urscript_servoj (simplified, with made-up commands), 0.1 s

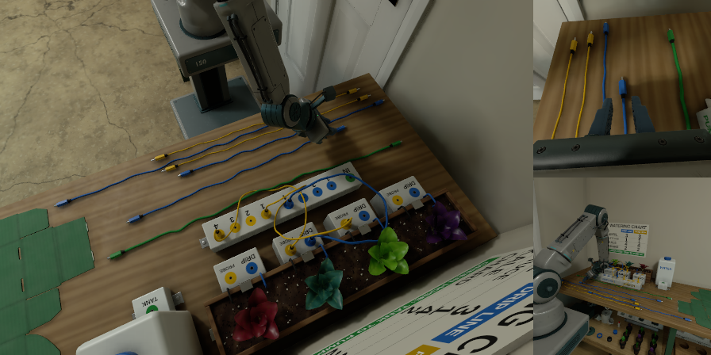R joints 10 45 15 108 55 43 43, 549 170 45, -1 70 -71, 100 2 1, 26. Torso joints 458. Camera 891 -186 714, -37 18 -91, 43 90 0
servoj([0.1792, 0.7918, 0.2652, 1.8772, 0.9613, 0.7508, 0.7529])
rq_move(194)
set_torso([0.458])

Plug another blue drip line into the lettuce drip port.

servoj([0.1533, 0.8070, 0.2839, 1.8758, 0.9907, 0.7105, 0.7569])
